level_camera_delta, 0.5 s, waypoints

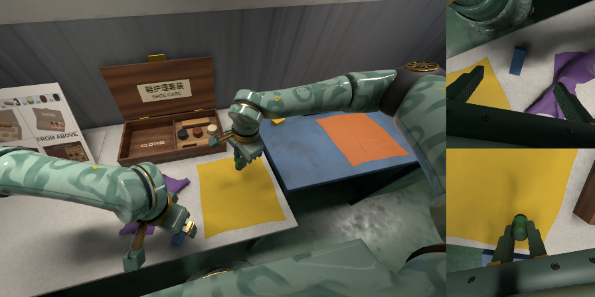R 55 447 294, 0 100 -1, -58 1 81, 20. L -131 446 104, 0 100 1, -94 0 35, 110. Base. Head -12 52. Camera 1348, 0 79 61, 100 0 0

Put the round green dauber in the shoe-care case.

R499500500500500500480 L499500500500500500500 B497499488 E500500
